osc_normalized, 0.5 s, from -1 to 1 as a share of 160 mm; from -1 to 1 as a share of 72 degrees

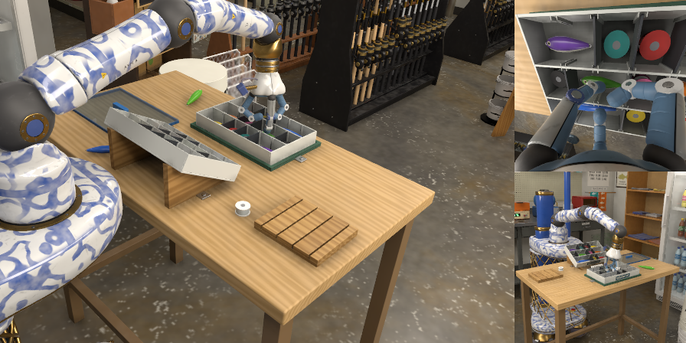R 673 3 38, -11 -20 -97, 50 84 -23, 10, tips 0 1 146, 16 10 108, -16 9 109. Base. Camera -218 -768 647, 63 56 -53, 69 -72 6

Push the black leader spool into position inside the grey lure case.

[0.000, -0.005, 0.096, 0.000, 0.000, 0.000, 0.87, 0.000, 0.000, 0.000, 0.000, 0.000, 0.000, 0.000, 0.000, 0.000, 0.000, 0.000, 0.000]
